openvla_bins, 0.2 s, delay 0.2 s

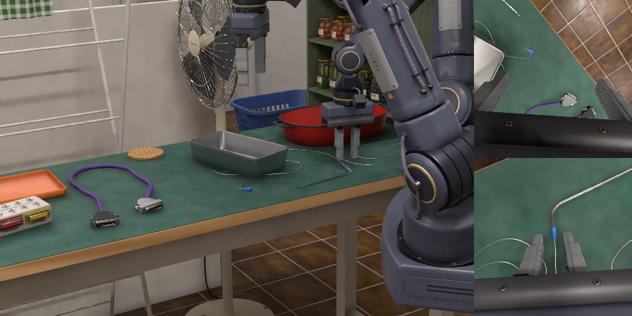R 254 -11 1823, 3 95 31, -97 11 -23, 24. L 30 -168 1557, 3 95 31, -29 30 -91, 110. Camera 596, -3 -95 -31

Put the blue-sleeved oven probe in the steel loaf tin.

128 131 129 128 128 128 5 128 128 128 128 128 128 255
